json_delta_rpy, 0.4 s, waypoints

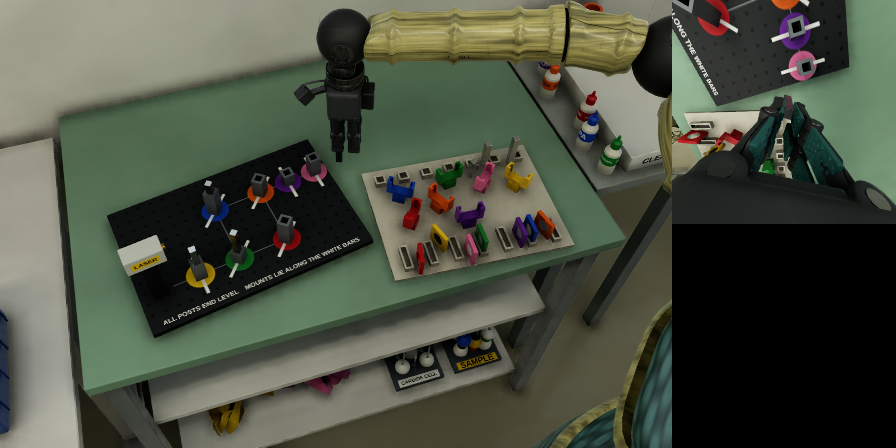R 815 -64 933, -1 -1 -100, 81 -58 0, 11. Camera 82 354 1849, 51 -27 -81, -49 -87 -1

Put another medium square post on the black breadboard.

{"arm": {"position": {"x": 29.7, "y": 99.6, "z": 0.0}, "rotation": {"roll": 0.4, "pitch": -0.6, "yaw": -7.4}, "grip": 0.07}}
